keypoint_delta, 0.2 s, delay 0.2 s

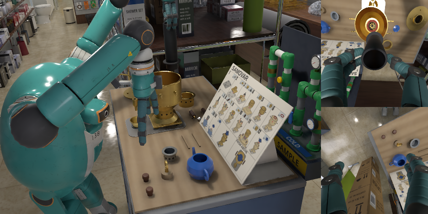R -61 412 702, 0 100 0, 13 0 99, 126, tips 0 -75 146, 12 74 147, -12 74 147. L 17 284 1256, 1 100 0, -23 0 97, 44, tips 0 32 145, 12 -30 147, -12 -30 147. Base. Camera 727, -3 46 89, 100 7 0

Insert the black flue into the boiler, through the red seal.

R499500500 L459553472503500484496500513t500483495i500513497m500514497 B500500500
